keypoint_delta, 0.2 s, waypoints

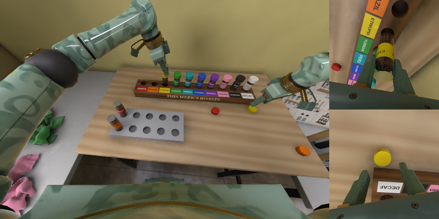R 424 387 300, -4 98 17, -97 0 -26, 53. L 5 319 438, 34 94 4, -8 -1 100, 29. Base. Head 0 56. Camera 452, 0 83 56, 100 0 0

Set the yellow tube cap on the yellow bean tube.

R500515500496500499504500501 L500510500500500491500500509 B500500500
